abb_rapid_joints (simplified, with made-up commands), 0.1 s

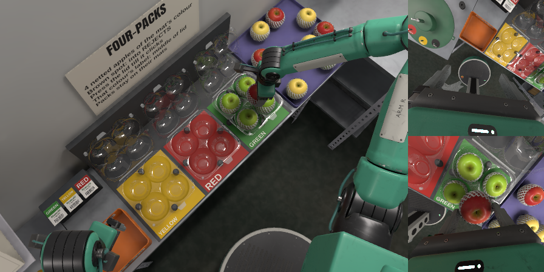R joints -9 124 -24 115 109 -45 -8, 421 -555 143, 7 -4 -100, 38 -92 6, 74. L joints 113 25 -87 88 -69 103 -113, 576 73 406, 0 0 -100, 0 -100 0, 110. Torso joints 677. Base. Camera 380 -12 1193, 13 -29 -95, -92 -40 0
T_ROB_R: MoveAbsJ [-9.1,123.8,-23.6,115.4,108.9,-44.9,-7.7], v10, fine, tool0;
T_ROB_R: g_MoveTo 74.4;
T_ROB_L: MoveAbsJ [113.0,24.5,-86.9,88.4,-69.2,102.8,-113.2], v10, fine, tool0;
T_ROB_L: g_MoveTo 110.0;
Set_torso [676.7];
Set_base [0.0,0.0,0.0];

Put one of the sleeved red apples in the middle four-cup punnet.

T_ROB_R: MoveAbsJ [-19.4,125.5,-10.8,115.4,109.0,-45.2,-0.3], v600, fine, tool0;
T_ROB_R: g_MoveTo 71.3;
T_ROB_L: MoveAbsJ [113.0,24.6,-86.9,88.4,-69.1,102.8,-113.2], v10, fine, tool0;
Set_base [0.1,-0.1,0.0];
